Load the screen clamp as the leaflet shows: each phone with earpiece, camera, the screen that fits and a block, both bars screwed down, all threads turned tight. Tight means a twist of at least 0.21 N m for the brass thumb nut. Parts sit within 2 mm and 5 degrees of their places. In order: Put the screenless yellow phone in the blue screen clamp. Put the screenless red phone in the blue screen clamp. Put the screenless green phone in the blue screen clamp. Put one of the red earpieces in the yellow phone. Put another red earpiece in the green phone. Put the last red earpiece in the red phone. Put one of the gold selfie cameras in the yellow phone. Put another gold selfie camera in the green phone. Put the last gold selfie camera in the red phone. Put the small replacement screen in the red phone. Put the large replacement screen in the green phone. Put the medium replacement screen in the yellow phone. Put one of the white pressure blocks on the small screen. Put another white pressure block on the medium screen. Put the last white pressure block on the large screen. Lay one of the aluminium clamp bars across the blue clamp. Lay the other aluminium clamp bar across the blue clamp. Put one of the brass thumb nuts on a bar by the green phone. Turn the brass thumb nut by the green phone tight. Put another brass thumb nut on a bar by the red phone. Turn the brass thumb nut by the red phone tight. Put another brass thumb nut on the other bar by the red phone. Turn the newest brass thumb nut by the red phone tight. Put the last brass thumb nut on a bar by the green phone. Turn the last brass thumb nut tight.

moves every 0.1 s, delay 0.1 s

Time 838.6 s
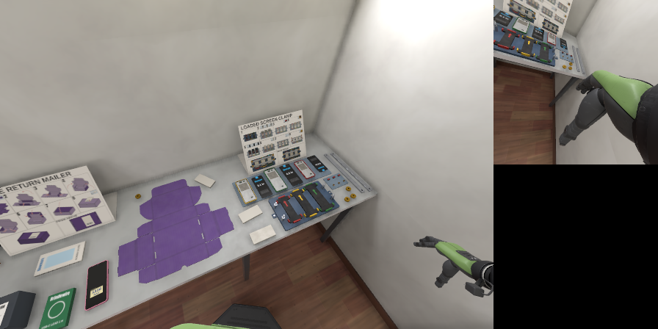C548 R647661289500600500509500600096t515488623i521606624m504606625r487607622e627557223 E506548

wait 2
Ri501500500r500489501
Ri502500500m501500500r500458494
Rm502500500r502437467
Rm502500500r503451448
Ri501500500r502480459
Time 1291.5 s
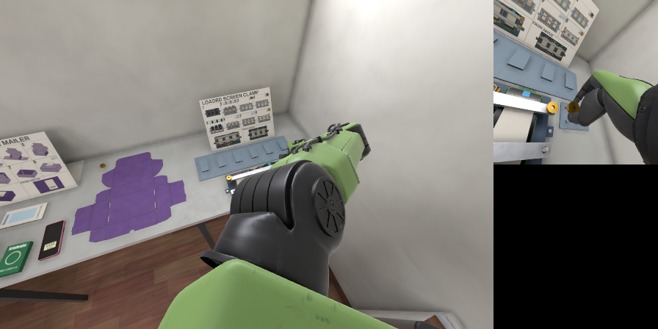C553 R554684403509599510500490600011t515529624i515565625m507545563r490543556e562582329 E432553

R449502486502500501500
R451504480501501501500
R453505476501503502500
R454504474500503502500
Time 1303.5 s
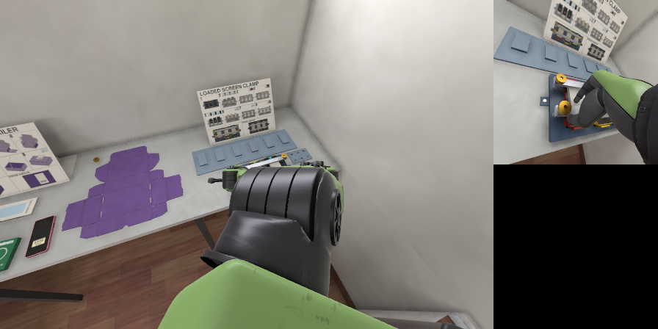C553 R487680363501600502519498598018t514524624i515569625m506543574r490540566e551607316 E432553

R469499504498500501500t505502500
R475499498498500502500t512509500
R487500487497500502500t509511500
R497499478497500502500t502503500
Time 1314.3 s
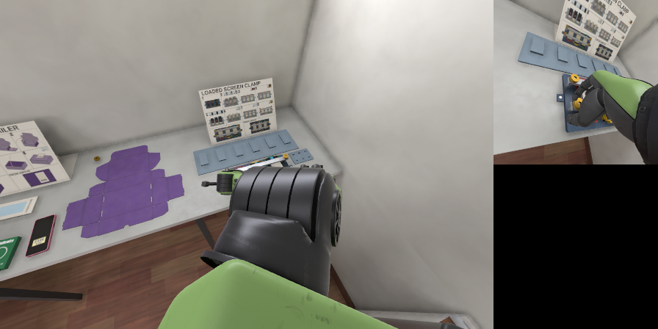C553 R483679355496600498516502599018t515525625i521572626m506543574r490540566e552611312 E432553

R534503517504504496500i493496499
R510499518503502500500i496493499
R488500516i499499500
R470500512
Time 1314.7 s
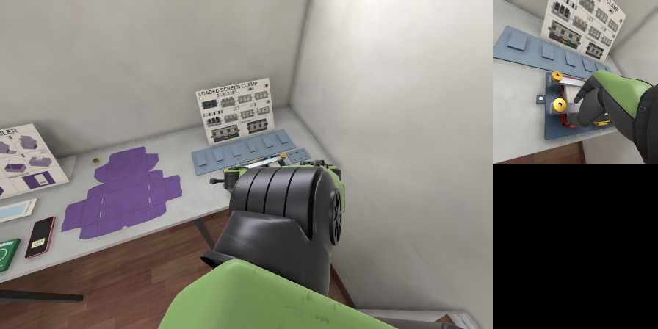C553 R488680362500600502519498598016t515525625i514568625m506543574r490540566e550606316 E432553

R464499506498500499500
R470497497497499502500t508502500
R479497491498499503500t515507500
R496501491499494501500
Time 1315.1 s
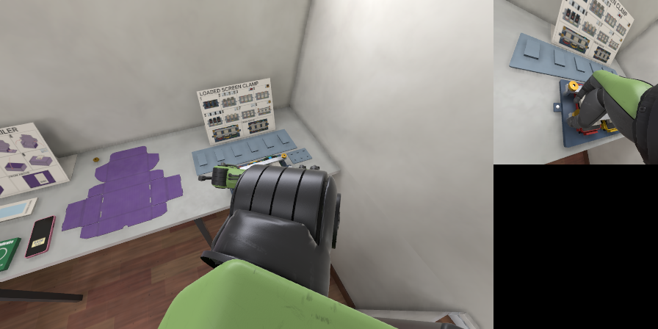C553 R478680362499600499518501598019t514522625i515569626m506543574r490540566e543613315 E432553

R506501494501488499500t500501500
R514500496502484499500
R515500497502482499500
R511501497502482498500
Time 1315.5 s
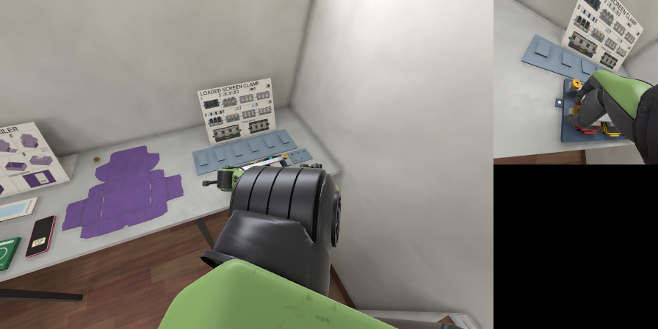C553 R481680360500600500501500600017t515524624i515569626m506543574r490540566e548610315 E432553

R505501498501484498500
R501501498501490499500
hold
R501500499
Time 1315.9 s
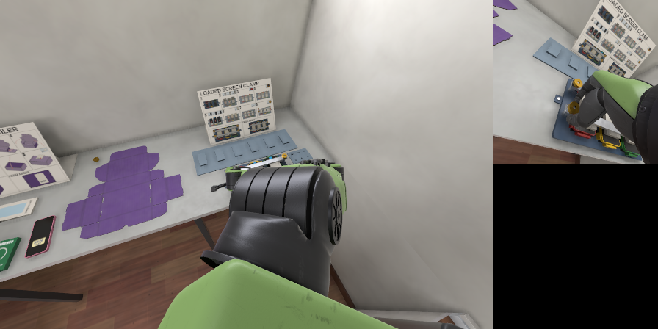C553 R483680359502600502482499598017t515524624i515569626m506543574r490540566e554605317 E432553

hold
R500500500t500504500
Rt500505500i500498500
R499500500t500505500
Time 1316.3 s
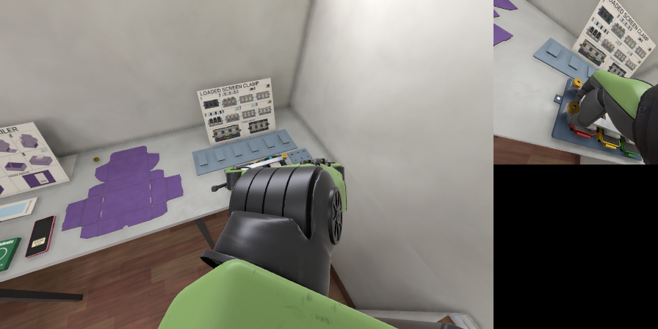C553 R483680359502600502482499598015t515526624i515570626m506543574r490540566e554604317 E432553

Rt500504500
Rt500506498i501492498
Rt502519493i504478493m500500497r500500498
Rt504532487i506466486r500500497
Rt504535484i506464483m500500497r500500497
